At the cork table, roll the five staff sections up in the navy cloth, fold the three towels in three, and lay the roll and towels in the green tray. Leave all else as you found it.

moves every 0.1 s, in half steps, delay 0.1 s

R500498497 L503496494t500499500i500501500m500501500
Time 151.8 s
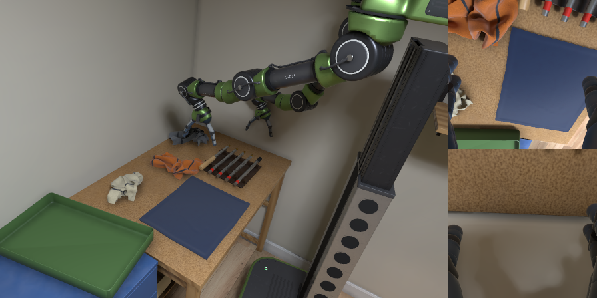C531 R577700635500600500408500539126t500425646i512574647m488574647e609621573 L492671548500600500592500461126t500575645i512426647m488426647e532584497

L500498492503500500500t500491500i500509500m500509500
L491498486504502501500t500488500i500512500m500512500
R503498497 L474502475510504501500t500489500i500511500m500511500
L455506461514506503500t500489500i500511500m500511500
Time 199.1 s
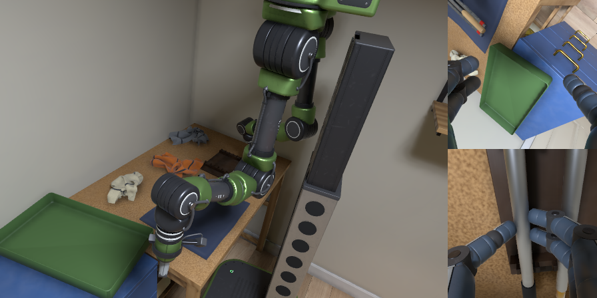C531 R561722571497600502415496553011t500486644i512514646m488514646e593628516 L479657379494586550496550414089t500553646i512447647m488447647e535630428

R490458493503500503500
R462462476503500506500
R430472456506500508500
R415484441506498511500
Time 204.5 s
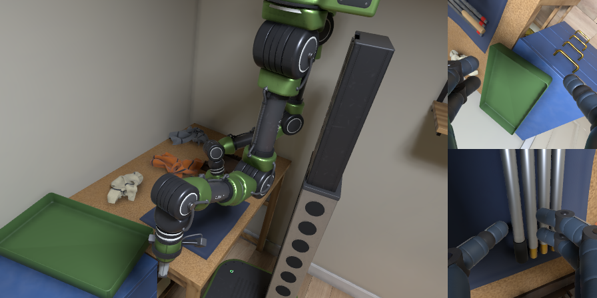C531 R505716508470594518419465548029t500476645i512523647m488522646e585630534 L479657379494586551496550414089t500553646i512447647m488447647e535630428

R551486602494500489500
R554488604494500489500
R554492604494500489500
R556494603494502489500
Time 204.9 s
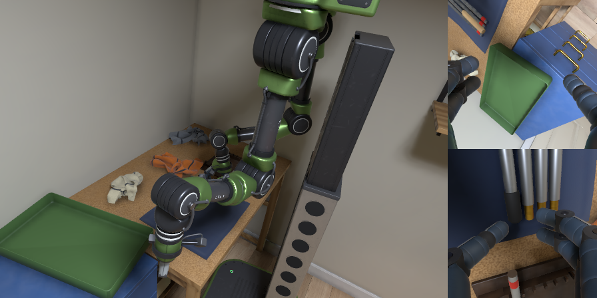C531 R514714525477596514417473549029t500477645i512523647m488522646e594629534 L479657379494586551496550414089t500553646i512447647m488447647e535630428

R557496599494502489500
R556496594496502490500
R560500593499500490500
R564502592499500493500
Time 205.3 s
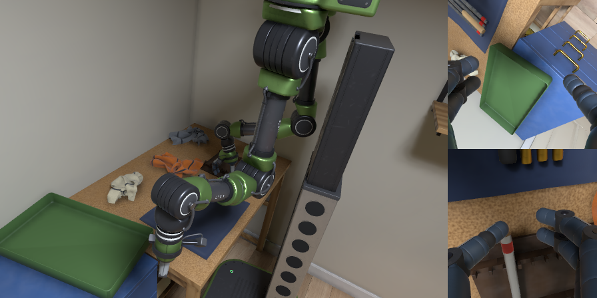C531 R523713542483598509416480551029t500477645i512523647m488522646e599629529 L479657379494586550496550414089t500553646i512447647m488447647e535630428

R568504593500500494500
R573504592500502494500
R571506587499502493500
R571508582499502493500
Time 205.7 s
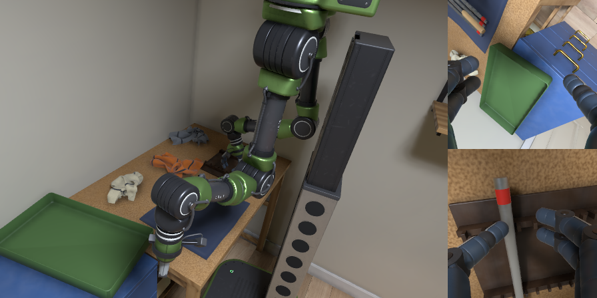C531 R536713559486599507416485552029t500477645i512523647m488522646e598628521 L479657379494586550496550414089t500553646i512447647m488447647e535630428

R564510575499500493500
R555514566500500492500
R543526554
R530538541500500494500
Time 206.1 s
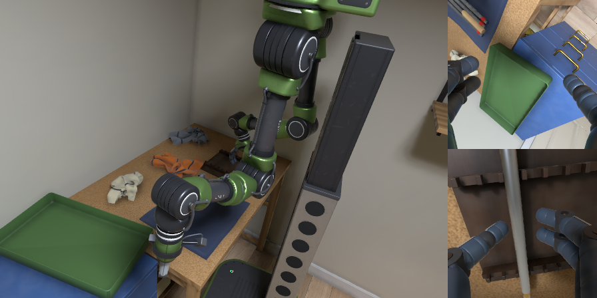C531 R546715570489599505416488552029t500477645i512523647m488522646e594628519 L479657379494586550496550414089t500553646i512447647m488447647e535630428

R520542525
R513536515500500497500
R506522508
hold
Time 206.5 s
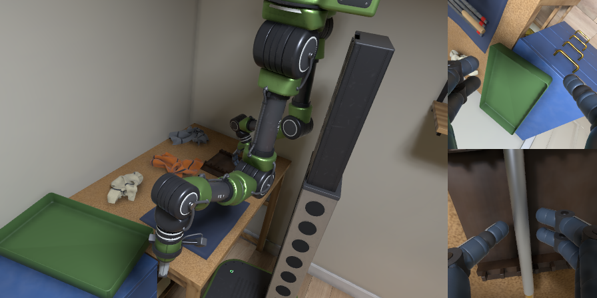C531 R550721576492600505415491553029t500477645i512523647m488522646e590629522 L479657379494586550496550414089t500553646i512447647m488447647e535630428

hold
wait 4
R500500500
hold
hold
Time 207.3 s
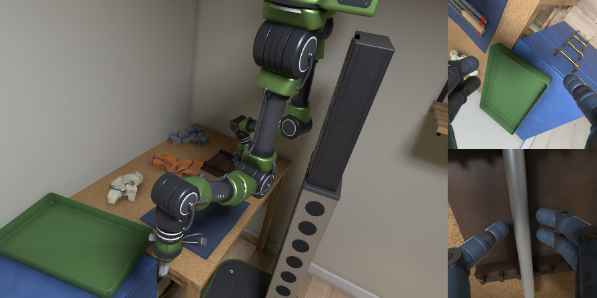C531 R550723576492600505415491553029t500477645i512523647m488522646e589629522 L479657379494586550496550414089t500553646i512447647m488447647e535630428

Rt500504500i500495500m500496500
hold
Rt500504500i500495500m500496500
Rt500504500i500495500m500496500
Rt500504500i500495500m500496500
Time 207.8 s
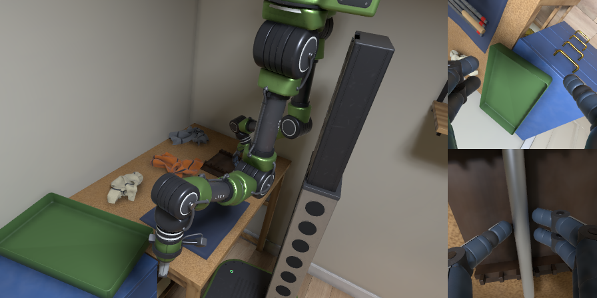C531 R550723576492600505415491553021t500480645i512518647m488519646e589629522 L479657379494586550496550414089t500553646i512447647m488447647e535630428

Rt500504500i500495500m500496500
Rt500504500i500495500m500496500
Rt500499500i500500499m500496500
Rt500502499i500498499m500499500
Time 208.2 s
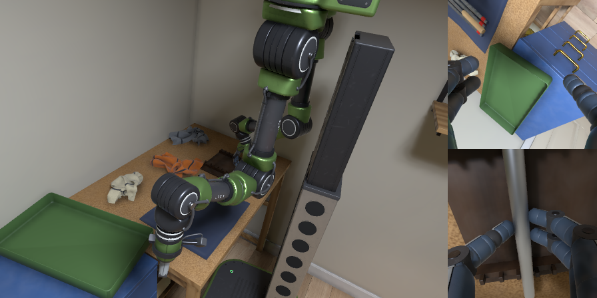C531 R550723576492600505415491553014t500484646i512514647m488515647e589629522 L479657379494586550496550414089t500553646i512447647m488447647e535630428

Rt500507497i500494498m500496498
Rt500513495i500490497m500493497
Rt500513494i500489496m500491496
Rt500512495
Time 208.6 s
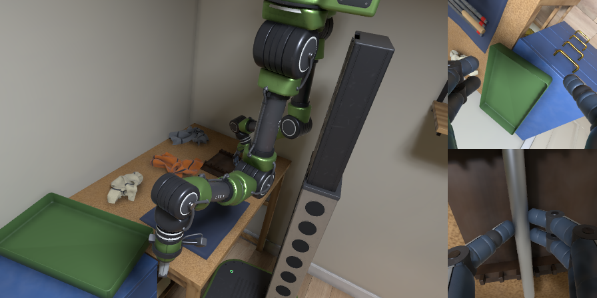C531 R550723576492600505415491553012t500484645i512514647m488514646e589629522 L479657379494586550496550414089t500553646i512447647m488447647e535630428

hold
hold
Rt500511496
hold
hold
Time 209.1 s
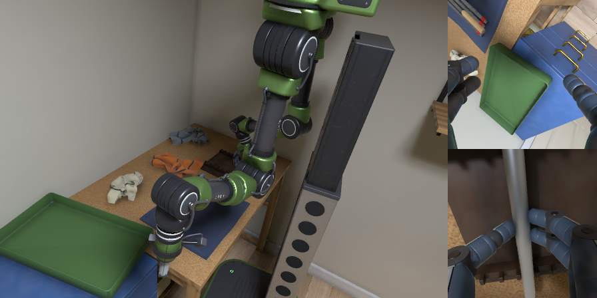C531 R550723576492600505415491553011t500485645i512514647m488514646e589629522 L479657379494586550496550414089t500553646i512447647m488447647e535630428

R503488500
R501476499
R500464497
R493458490501500501500
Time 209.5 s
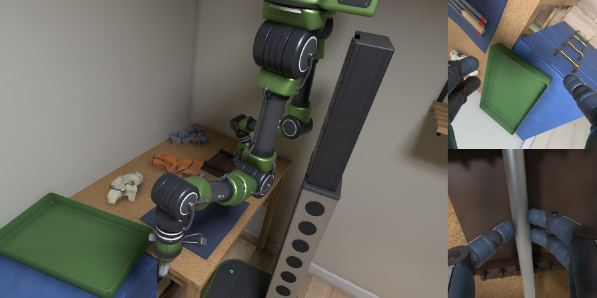C531 R550720576492600505415491553011t500485645i512513647m488514646e590629522 L479657379494586550496550414089t500553646i512447647m488447647e535630428

R472462463504500507500
R450470437507498510500
R440482415506498511500
R440492410506498511500
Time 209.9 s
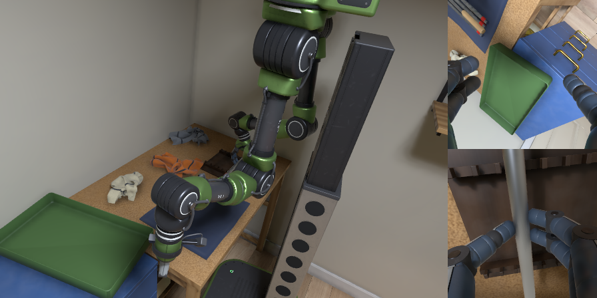C531 R544714569489599508416486552011t500485645i512513647m488514646e594628519 L479657379494586550496550414089t500553646i512447647m488447647e535630428

R446498407504500510500
R447502408503500508500
R450502408503500508500
R451502407501498510500
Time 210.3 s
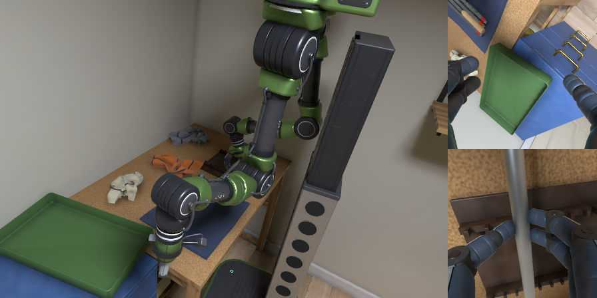C531 R533714552484598512416480551011t500485645i512513647m488514646e603627524 L479657379494586550496550414089t500553646i512447647m488447647e535630428

R453502405501498510500
R453504403500500508500
R451504404501500507500
R453504403501500507500
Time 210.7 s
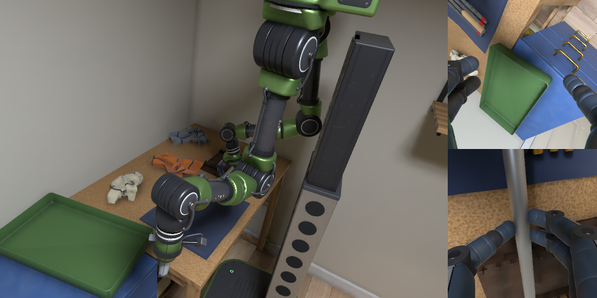C531 R525714537480597514417476550011t500485645i512513647m488514646e604627529 L479657379494586550496550414089t500553646i512447647m488447647e535630428

R453506403503498508500
R453506403503498508500
R454506404501498507500
R454506407501500507500
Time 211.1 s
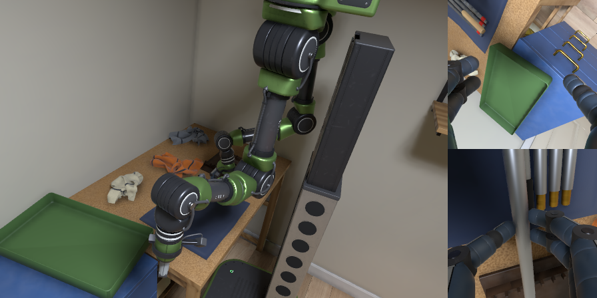C531 R516715519475595516418470548011t500485645i512513647m488514646e595629536 L479657379494586550496550414089t500553646i512447647m488447647e535630428

R453508408501500507500
R454510410503500508500
R451516407503500511500
R454526407504500513500
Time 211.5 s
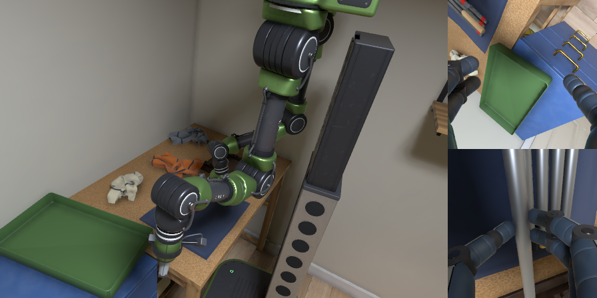C531 R509717505471594519419466548011t500485645i512513647m488514646e587630535 L479657379494586550496550414089t500553646i512447647m488447647e535630428

R460538424506498514500
R471544449506498511500
R483540475
R493532490
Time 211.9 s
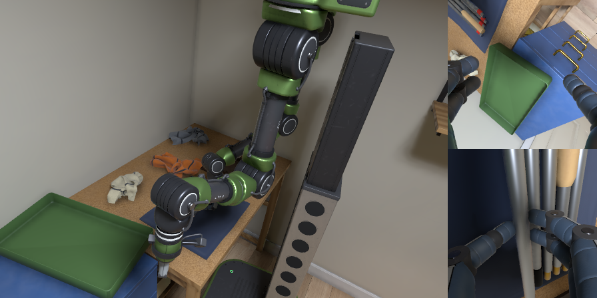C531 R501724493464591522422458546011t500485645i512513647m488514646e575630529 L479657379494586550496550414089t500553646i512447647m488447647e535630428

R500520500499500501500
hold
hold
hold
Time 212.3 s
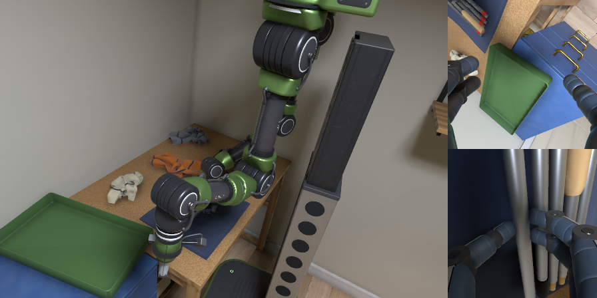C531 R501727493464591522422458546011t500485645i512513647m488514646e573630528 L479657379494586550496550414089t500553646i512447647m488447647e535630428

hold
Ri500490496
R501498501t500508497i500494497m500495498
Rt500500499i500500499m500501499
Rt500495501i500505500m500505501
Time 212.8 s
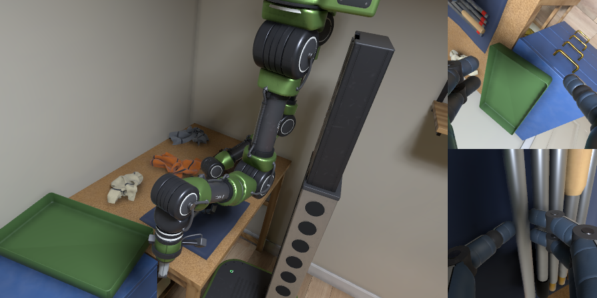C531 R501727493464591522422458546011t500485645i512514646m488514646e574630528 L479657379494586551496550414089t500553646i512447647m488447647e535630428

Rt500495501i500505500m500505501
Rt500495501i500505500
R503498500t500495501i500502500m500502500
R503498500
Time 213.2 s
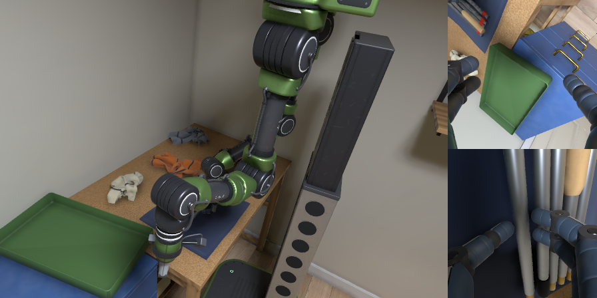C531 R501727493464591522422458546019t500482645i512519646m488519647e574630528 L479657379494586550496550414089t500553646i512447647m488447647e535630428

R503496500t500496501
R503496500t500496501
R503496500
Rt500497501
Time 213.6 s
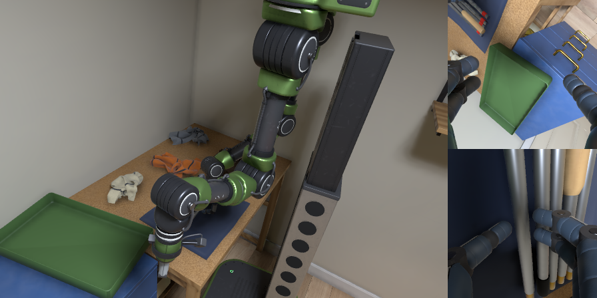C531 R501726492464591522422458546022t500480645i512519646m488519647e574630528 L479657379494586550496550414089t500553646i512447647m488447647e535630428

Rt500498501
hold
hold
R503486503t500499500
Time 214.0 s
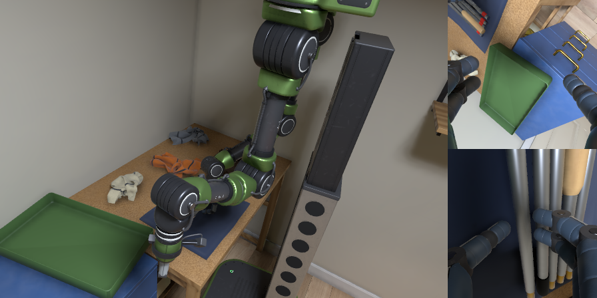C531 R501726492464591522422458546024t500478646i512519646m488519647e574630528 L479657379494586550496550414089t500553646i512447647m488447647e535630428

R506474503
R507466504t500501500
R507466504
R504476504
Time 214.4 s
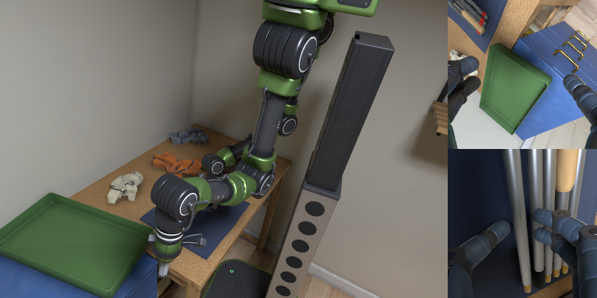C531 R501722493464591522422458546024t500478646i512519646m488519647e576630529 L479657379494586551496550414089t500553646i512447647m488447647e535630428

R503486503
hold
hold
hold
R501498501t500492499i500508500m500508500 L496500507500498500500t500510500i500490500m500490500
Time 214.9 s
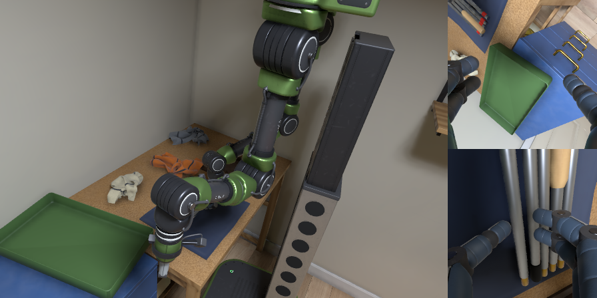C531 R502720493464591522422458546023t500479646i512519646m488519647e577630530 L479657379494586550496550414089t500553646i512447647m488447647e535630428

R501496504499500499500t500484499i500517500m500517500 L489502514503496500500t500518500i500482500m500482500
R500492508t500477500i500524500m500524500 L473508530506492500500
R500490514497500497500t500474500i500527500m500526500 L459514544508490500500t500509499i500492499m500492499
R499488518497500494500t500473500i500527500m500527500 L448520558511486497500
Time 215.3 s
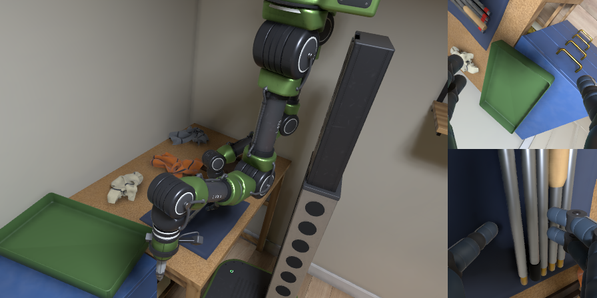C531 R502719494465591521422459546069t500456646i512542647m488542647e578630531 L475659383492585552499553415124t500571646i512430647m488430647e535630428

R499486521496500493500t500476500i500523500m500527500 L441524568513484499500
R497486523496500493500t500481499i500520499m500520499 L440526575514482497500
R499488524496500493500 L441526579513480496500
R500490523496500493500 L444528582511480494500
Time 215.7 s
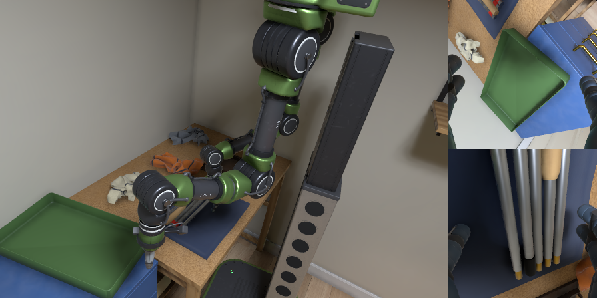C531 R501717498469593519420464547121t500430645i512569647m488569647e578630531 L464663395489581558509559420125t500572645i512430647m488430647e535630428

R500490523496500493500t500498500 L448528584510480493500
R500490523497500494500 L454530586510480493500
R500492523497500494500 L458530588510478490500
R503494523496500493500 L464532591507478490500
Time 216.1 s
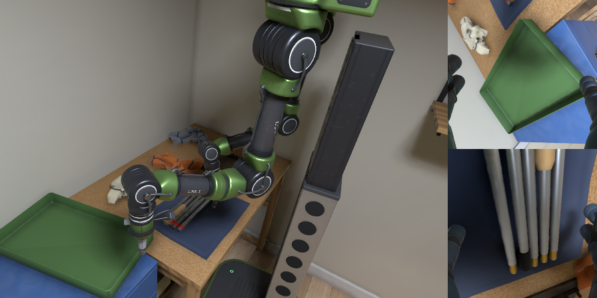C531 R501715501472595516418468548125t500428645i512571646m488570647e578630531 L455669410486578561521562425125t500572645i512430647m488430647e534630429

R502494521496500493500 L467534594506478489500
R502494521496500493500 L474536595504478487500
R502494521496500493500 L478538596503478486500
R503496523496500493500 L485540595501478484500
